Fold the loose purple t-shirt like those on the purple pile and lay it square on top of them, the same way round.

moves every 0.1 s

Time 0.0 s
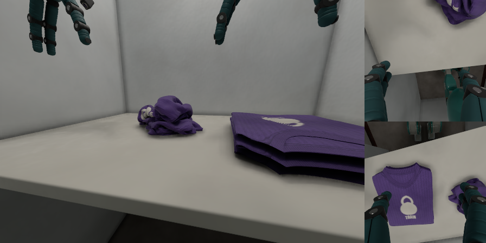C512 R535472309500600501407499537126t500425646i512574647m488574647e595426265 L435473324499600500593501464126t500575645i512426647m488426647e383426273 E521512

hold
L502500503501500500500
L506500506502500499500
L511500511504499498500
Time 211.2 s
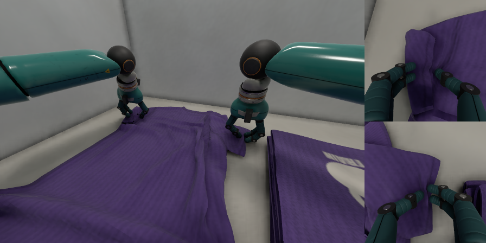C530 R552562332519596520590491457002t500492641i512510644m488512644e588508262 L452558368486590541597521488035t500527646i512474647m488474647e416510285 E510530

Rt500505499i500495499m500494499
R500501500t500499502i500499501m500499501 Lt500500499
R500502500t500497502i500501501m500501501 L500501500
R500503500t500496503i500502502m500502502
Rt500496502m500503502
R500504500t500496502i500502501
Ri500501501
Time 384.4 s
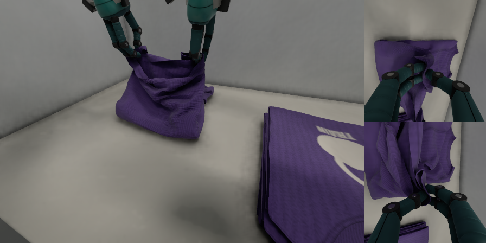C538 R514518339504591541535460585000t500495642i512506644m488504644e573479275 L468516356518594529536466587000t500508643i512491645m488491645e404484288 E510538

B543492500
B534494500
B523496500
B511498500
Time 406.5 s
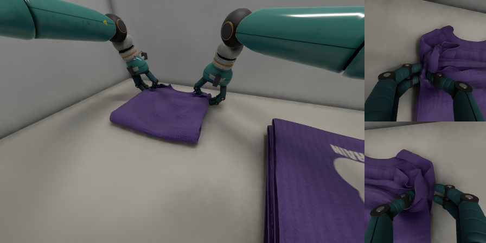C538 R528555358489593535595520478036t500471646i512526647m488522645e567500271 L469553380530593522590480461004t500509641i512488644m488489644e429489296 E510538

Rt500492501i500501500m500507502 L501503500t500507504i500497502m500498502
Rt500496501i500499500m500507502
Rt500499500i500499500 L500502500t500502501
R501504500t500502500m500508503
Rt500504499m500509503 L501503500t500501501
Rt500508499i500498500m500503502 Lt500502501i500499501m500498501
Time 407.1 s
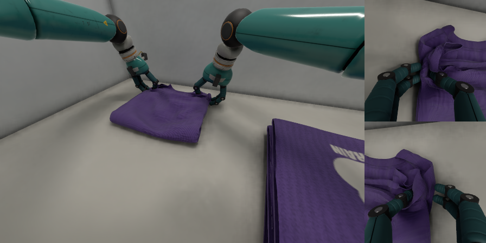C538 R528555358489593535595520478039t500468647i512525647m488522646e567500271 L469554380530593522590480461011t500515644i512485646m488488645e430489296 E510538

Rt500507497i500497499m500499500 Lt500505501i500496501m500494501
Rt500515495i500490497m500492498 Lt500508501i500493501m500490502
R501503500t500520493i500485496m500487497 Lt500508501i500493500m500489502
Rt500515495 Lt500507501i500495500m500488502
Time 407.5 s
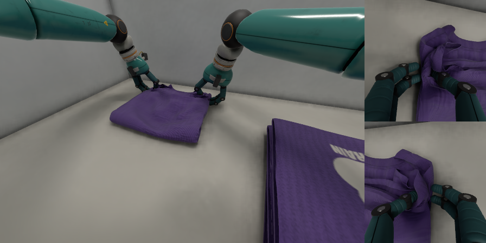C538 R528556358489593534596520478016t500483642i512517644m488515644e567501271 L470554380530593522590480461021t500521645i512479647m488486644e430489296 E510538

Rt500507499i500493499m500494499 Lt500506501m500487503
R500500501t500498502i500499501m500499501 L499502500m500485503
R500502500t500494503i500503502m500503502 L499502500m500485503
Rt500495503 Lt500502500m500486503
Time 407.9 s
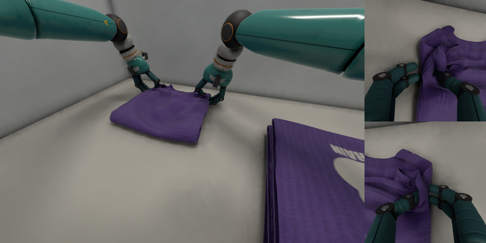C538 R528556358489593535595520478010t500485643i512513645m488512644e567501271 L470553380530593522590480461030t500526646i512477647m488481645e429489296 E510538

R500502501t500497502i500501501 Lt500501500m500486504
R500503501 Lt500499500
Rm500502502 Lt500498500m500487504
L498504500m500487504
Rt500499501i500501501
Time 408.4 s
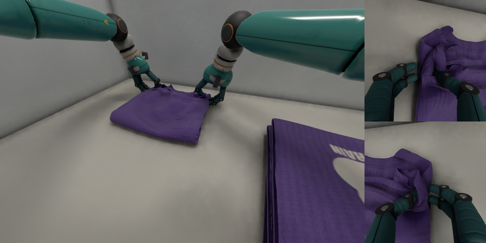C538 R528556358489593535595520478013t500483644i512514646m488511645e567501271 L470553380530593522590480460030t500525646i512477647m488478646e429489296 E510538

R499503501m500503502 L497504501t500497499i500502499m500497501
Rt500497501i500503501m500506502 Lt500491497i500507498m500505499
Rt500495501i500505500m500509502 L498503501t500484495i500512497m500510498
Ri500506500m500510502 Lt500484494i500512497m500511497
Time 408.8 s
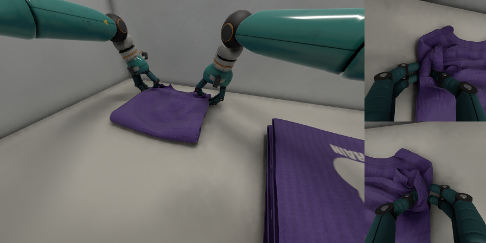C538 R528556358489593534595520478016t500481645i512517647m488512645e567501271 L470553380530593522590480461017t500517643i512483645m488482645e430489296 E510538

Rt500496500m500511502 Lt500506503i500496502m500496502
R500502500t500496500m500512503 L500500500t500514505
Rm500513503 L500501500t500516505i500491503m500491503
Rm500512504 Lt500511502i500496501m500492502
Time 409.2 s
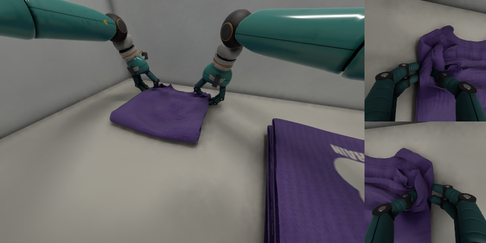C538 R528556358488593535595520478025t500477645i512521647m488517645e567501271 L470553380530593522590480461024t500523646i512480647m488483645e429489296 E510538

Rm500512504 L500503500m500492502
Rm500512504 Lm500491502
Rt500502500i500498500m500504502 Lt500496499i500503499m500498501
Rt500511497i500491497m500495499 Lt500486496i500509497m500505499
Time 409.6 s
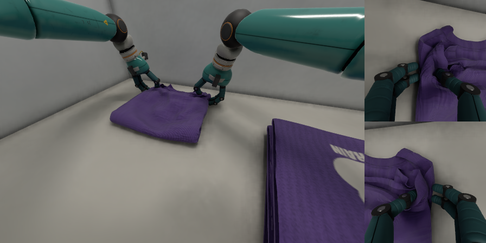C538 R527556358488593535595520478026t500476645i512521647m488518645e567501271 L470553380530593522590480461030t500528646i512479647m488482645e429489296 E510538

Rt500520492i500484494m500488496 L500504500t500476491i500516494m500513496
R500504501t500523490i500482493m500485495 Lt500476490i500517494m500515495
R499502501i500486496m500487496 Lt500480491i500515494m500515494
Rt500509497i500492498m500493498 Lt500490496i500509497m500509497
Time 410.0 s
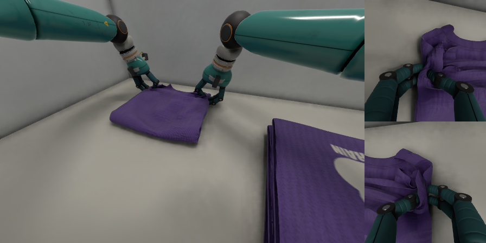C538 R528556358489593534595520478004t500490641i512510643m488510643e567501271 L470554380530593522590480461003t500510641i512491643m488490643e429489296 E510538

Rt500504500i500496500m500497500 Lt500495499i500504500m500505499
R500502500t500499502i500500501m500501502 L500502500t500501501i500499501m500500501
R500503500t500496502i500502501m500503502 L501503500t500505503i500496502m500497502
Rt500497502i500501501 L501503500i500497502
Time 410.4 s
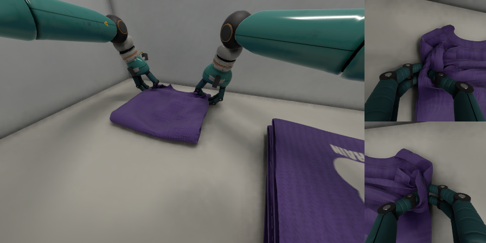C538 R528556358489593535595520478007t500487644i512512645m488510644e567501271 L470554380530593522590480461007t500513643i512488645m488489644e430489296 E510538

R500504500m500502501
L500504500m500499501
Lm500498502
R499504500t500498501i500501500m500504502 L501504500t500502501i500499500m500496502
Lm500495502
R499504501i500502500 L502503499t500501502m500494503
Rt500502500i500498500m500502502 Lt500499500i500502499m500498501
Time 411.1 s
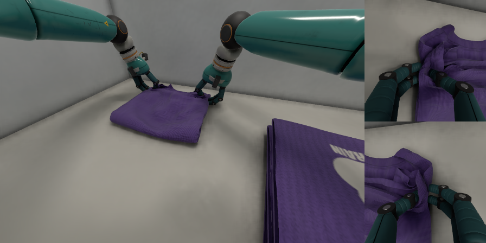C538 R528556358489593535595520478009t500486645i512514646m488510644e567501271 L470554380530593522590480461011t500515645i512486646m488489645e430489296 E510538

R499503501t500510496i500491497m500496499 Lt500488495i500511496m500507498
Rt500518491i500485494m500489496 Lt500479489i500518493m500515494
Rt500519490i500484493m500487495 L501502500t500480490i500517493m500515494
R500502500t500523487i500482492m500484493 Lt500477487i500518492m500518492
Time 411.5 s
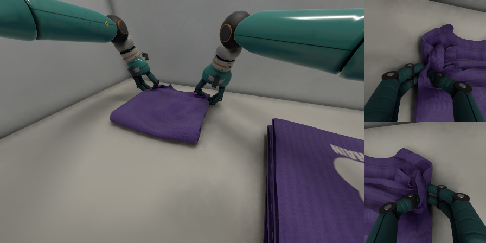C538 R527556358488593535595520478003t500489643i512509645m488509644e567500271 L470554379530593522590480461001t500511643i512492644m488492644e429489296 E510538

Rt500524486i500481491m500483492 Li500517492
Rt500526485i500480490m500482491 L500502501t500475486i500518491m500519491
Lt500475485i500519491
L500502500i500519490m500519490
R500503500m500481491 Lm500520490
L499503500t500474485
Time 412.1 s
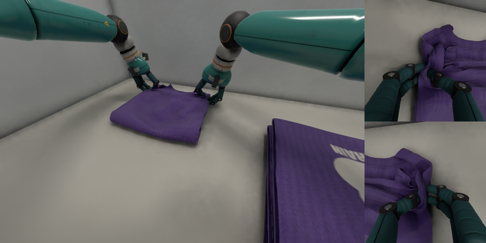C538 R527556358489593535595520478002t500489643i512509645m488509644e567501271 L470554379530593522590480461001t500510643i512493644m488492644e429489296 E510538

R500504500
L500503500
Rt500526484
hold
R500503500
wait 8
R500501500500500499500 L500501500
R500498500501500499500 L500498500501500500500
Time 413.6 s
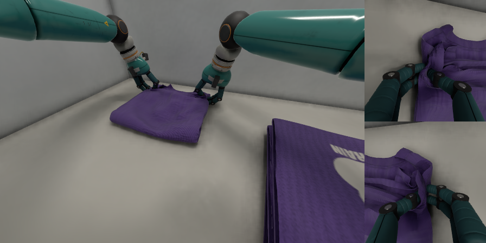C538 R527556358489593535596519478002t500490643i512509645m488509644e566501271 L470554379530593522590480461001t500510643i512493644m488492644e429489296 E510538

R500494500502500499500 L499494500502500500500
R500490499503499499500t500524486i500482491m500483492 L499490500503501500500
R500487499504499499500t500519491i500486494m500487495 L500487500503501499500t500479489i500515493m500516493
R499486499504500499500t500513494i500491496m500492497 L500486499503500499500t500484492i500511495m500512495
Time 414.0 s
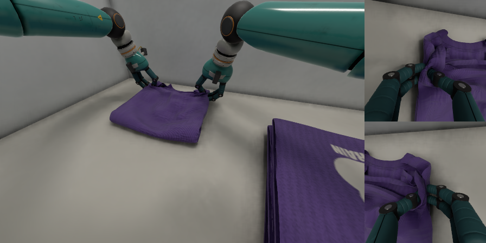C538 R527551358490591540596519480002t500490644i512509645m488509645e569501270 L470549379531591526589481459001t500510643i512493645m488492645e424489295 E510538

R499486500504500499500t500510496i500493498m500494498 L500486499503500499500t500490496i500507498m500507498
R500486500504499499500t500511495i500492497m500493497 L499486499504501499500m500508497
R500486499504499499500 L499486499505501498500t500489495
R500485498505499498500 L499486499505500498500
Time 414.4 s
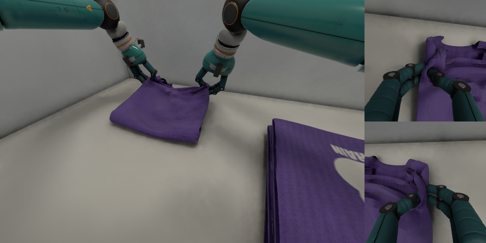C538 R527544358492589545597518482003t500489644i512510645m488509645e572501270 L470542379533589532589482457001t500511644i512492645m488492645e417488294 E510538

R500486498506499498500 L499486499506501498500t500488495
R499486499506499498500 L500486499506501498500i500508496m500509497
R499486499506499498500 L500485499506501498500
R500485499506498498500 L499485499506501498500i500509496
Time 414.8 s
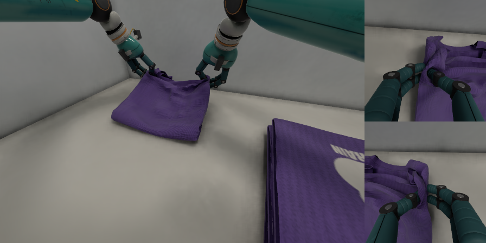C538 R527538358494584554597517485003t500489644i512510645m488509645e576501269 L470536378536585539587484454001t500511644i512493645m488492646e410487292 E510538

R500486498506498498500e509498498 L499486499506500498500
R499486498506499498500e509497499 L499486499506500498500
R499486498506499498500 L500485499506501498500
R500487498506499498500 L499486499506501499500
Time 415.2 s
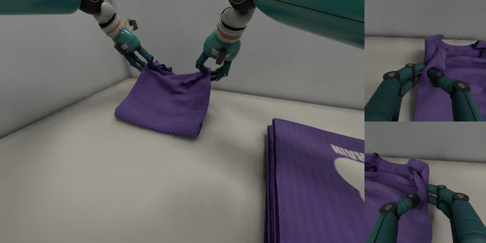C538 R527531357495579561598515489003t500489644i512510645m488509645e579500268 L470529378539580546587485452001t500511644i512493645m488492646e405486289 E510538

R500487499505499499500 L499486499506501499500
R500489499505499499500 L500489499505501498500
R500492499504499499500 L499492500
R500495499 L499494500502500499500
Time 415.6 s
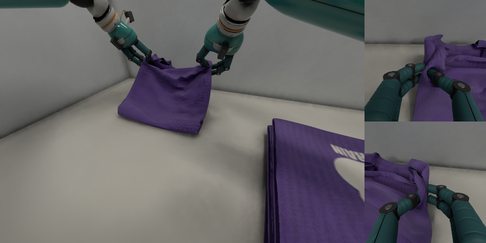C538 R527527357495575566599514491003t500489644i512510645m488509645e581500267 L470524377541576551586487451001t500511644i512493645m488492646e401485288 E510538

R500497499501500499500
L500500500
hold
hold
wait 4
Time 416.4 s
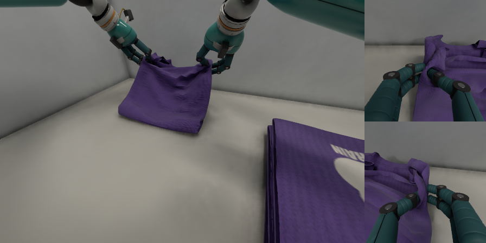C538 R527526357496575567599513491003t500489644i512510645m488509645e581500267 L470524377541575551586487451001t500511644i512493645m488492646e401485287 E510538

R500498500501500500500 L501498500501500500500
R501495500502499500500 L501495500502500500500
R502491500503499500500 L501491500503500499500
R502489500504499499500 L501488500504501499500
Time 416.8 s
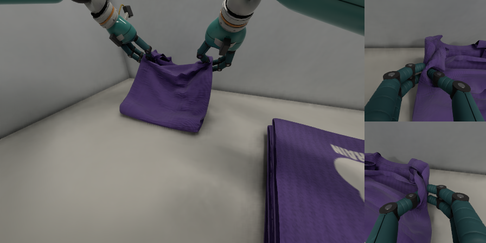C538 R527523357495572569599513493003t500489644i512510645m488509645e582500267 L470521377542573554586488450001t500511644i512493645m488492646e400485287 E510538

R503486500504499498500 L502486500505501499500
R503484500505499498500 L503485500506501498500
R504483501506499499500e507494500 L504484499506501498500m500509496
R504484500506499499500e508494499 L504484500506500498500
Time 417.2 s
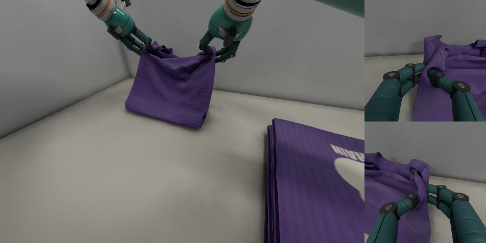C538 R529516357496567574599511495003t500489644i512510645m488509645e585499267 L472514377544567559585490448001t500511644i512493645m488492646e398484286 E510538

R504484500506499498500 L504483500506500498500
R504485500505499498500 L504485500506501498500
R504485500505499499500 L505484500506501498500
R505484500505499499500 L505484500505501498500
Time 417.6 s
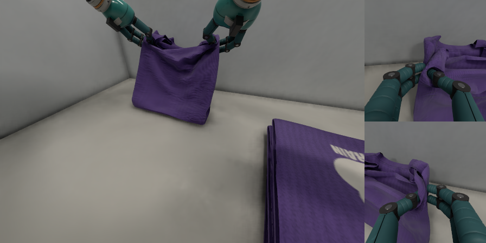C538 R530509357496561580600509497003t500489644i512510645m488509645e587497266 L474507377547560564584492446001t500511644i512493645m488492646e396483285 E510538

R505485499505499498500 L505484500505500499500
R505484500505499498500 L505484500505500499500
R506484500504499499500 L506484500504501498500
R507484500504499499500e509493500 L506484500504501499500t500488494
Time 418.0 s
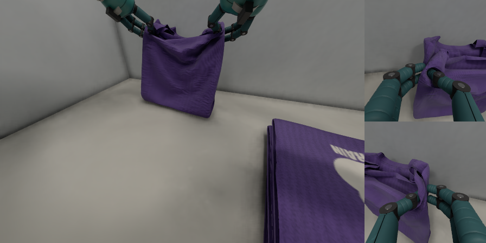C538 R533502357497555583600507499003t500489644i512510645m488509645e590496266 L476500377549555568583494445001t500511644i512493645m488492646e396482285 E510538

R507485500504499499500e509493499 L507484500504500499500
R507485499504499499500e508494499 L507485500504500499500
R507484499504499499500 L507484500505501499500
R508486499504500498500 L507486499504501499500
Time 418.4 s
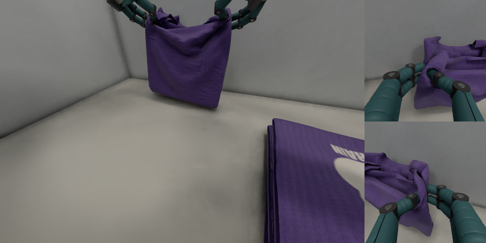C538 R536496357496550586600505501003t500489644i512509645m488509645e594493265 L479494377550550571583496444001t500510644i512493645m488492646e396481286 E510538

R508485499505500498500 L508484499504500498500
R508485499504499499500 L508485499504500498500
R508486498504499499500 L508486499504501499500
R508486498504499499500 L508486498504501499500
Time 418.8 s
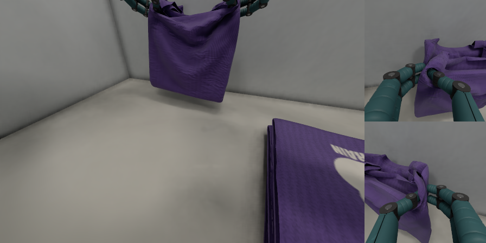C538 R539489356497544590600503502003t500489644i512509645m488509645e597492264 L483487377552544573582498443001t500510644i512493645m488492646e397480287 E510538

R508486498503499499500 L508486498503500499500
R509486498502500499500e509492497 L509486498502500499500
R509486497502500499500e510491497 L510486497502500499500
R510487496502500500500 L510486496502500499500
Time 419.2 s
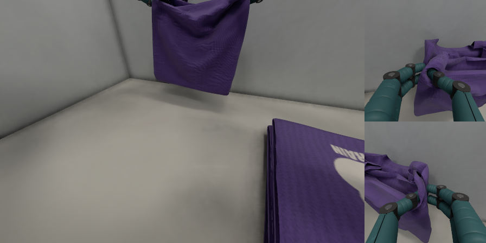C538 R543483355497541591600501503003t500489644i512509645m488509645e601489263 L487481376552541575582498443001t500510644i512493645m488492646e399479288 E510538

R511487496502499500500 L510487496502500500500
R510487496502499499500 L510487497502500500500
R509489496502500499500 L509489497502501499500
R509491497 L508491496502501499500
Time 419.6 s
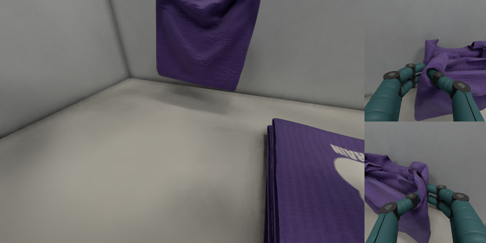C538 R547478354496539592600501503003t500489644i512509645m488509645e604487261 L491476374553538576582499443000t500510644i512493645m488492646e401478289 E510538

R507493497501500500500 L507492497
R504494498 L505495498501500500500m500509496
R502497499 L502498499
hold
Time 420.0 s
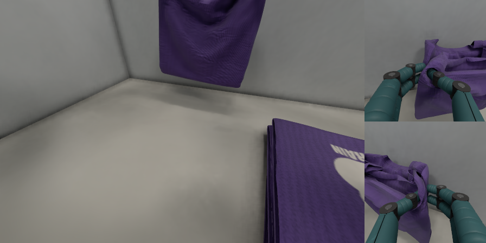C538 R549476353496538592600501504003t500489644i512509645m488509645e606486260 L492474373553537576582500443000t500510644i512493645m488492646e402478290 E510538

hold
hold
hold
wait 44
B499500499
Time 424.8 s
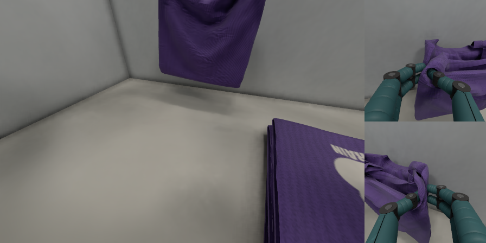C538 R549476353496538592600501504003t500489644i512509645m488509645e606486260 L493474373553537576582500443000t500510644i512493645m488492646e402478290 E510538

B493502492
B481505478
R499498497501500499500 B468509463
B456512450
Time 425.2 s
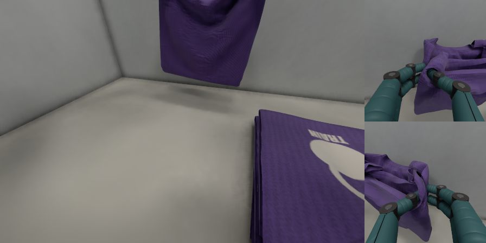C538 R549477350498538593600500503003t500489644i512509645m488509645e604487260 L493475371554538575581500442000t500510644i512493645m488492645e400479289 E510538

B447515440
B442518433
B441519431
R499500500 B443518433
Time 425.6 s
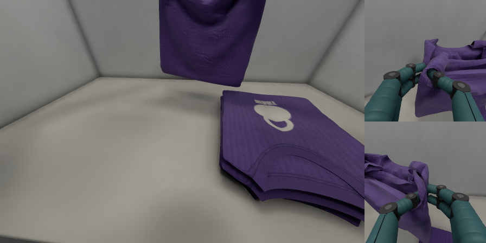C538 R548480344498537593600500502003t500490644i512510645m488509645e604490256 L492478365554537575581500442000t500510644i512493645m488493645e400482284 E510538

B448516438
B456513447
Rm500492497 B466509460
B479506475
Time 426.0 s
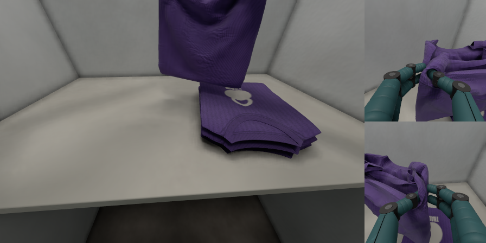C538 R544477353497537593600500503003t500490644i512510645m488510645e600488262 L487475374554537576582500442000t500510644i512494645m488493645e396480292 E510538

B492503490
hold
hold
hold
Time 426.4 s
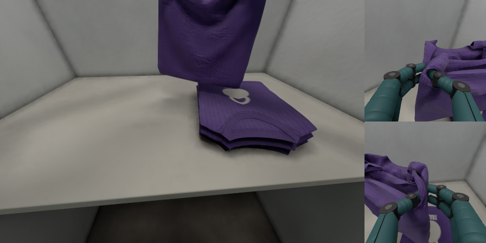C539 R547478352496538593600500504003t500490644i512510645m488510645e604488259 L490476372552538576582500443000t500510644i512494645m488493645e400480288 E510538

hold
hold
hold
R500501501
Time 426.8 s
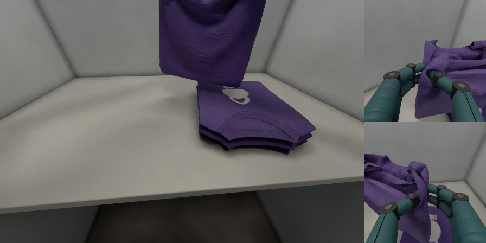C538 R547478352496537593600500504003t500490644i512510645m488510645e604488260 L490476372553537576582500443000t500510644i512494645m488493645e400480288 E510538

hold
hold
hold
hold
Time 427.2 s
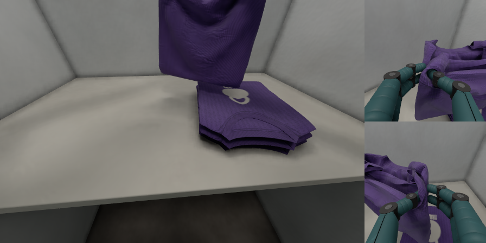C538 R547478352496537593600500504003t500490644i512510645m488510645e604488260 L490476372553537576582500443000t500510644i512494645m488493645e400480288 E510538

hold
L500500500
hold
hold
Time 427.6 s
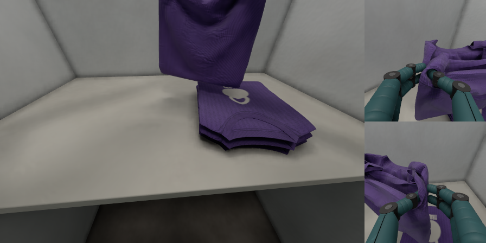C538 R547478352496537593600500504003t500490644i512510645m488510645e604488260 L490476372553537576582500443000t500510644i512494645m488493645e400480288 E510538

hold
hold
hold
hold
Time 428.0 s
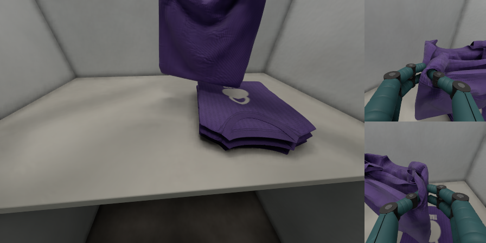C538 R547478352496537593600500504003t500490644i512510645m488510645e604488260 L490476372553537576582500443000t500510644i512494645m488493645e400480288 E510538

hold
hold
hold
hold
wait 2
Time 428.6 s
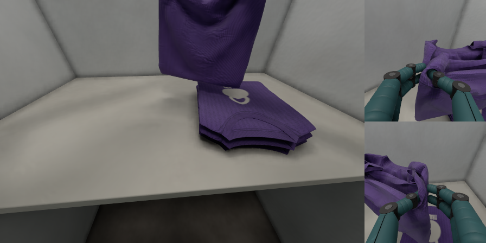C538 R547478352496537593600500504003t500490644i512510645m488510645e604488260 L490476372553537576582500443000t500510644i512494645m488493645e400480288 E510538

R502500502 L501500501
R504501504501499499500 L503501502501501500500
R506501506501498499500 L506501503
R508501507501497499500 L508502504501501501500
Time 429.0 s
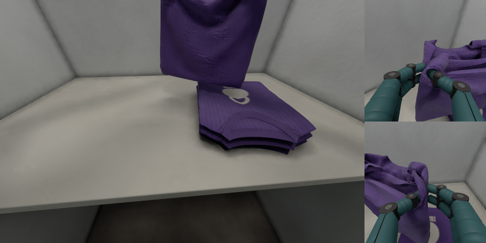C538 R549478354494537593600499506003t500490644i512510645m488510645e605488259 L492476373553537576582501443000t500510644i512494645m488493645e401480289 E510538

R510501509501497499500 L509502505502502501500
R512502511502496498500 L510503506503502501500
R512502511502496498500 L510503507503502501500
R512502511502496498500 L510502507502502501500
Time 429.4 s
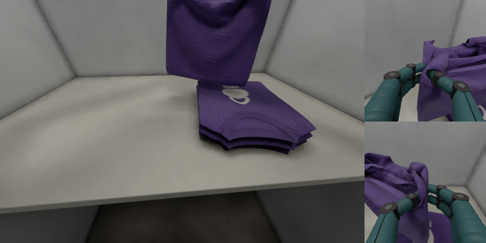C538 R553479359490535593599496512003t500490644i512510645m488510645e608488257 L496477376555535576580504440000t500510644i512494645m488493645e405481290 E510538

R512502511502496498500 L510502506502502501500
R512502511502496498500 L510502506502502501500
R512501511502497498500 L511503506503502501500
R512501511502497499500e505494497 L511503506503502501500
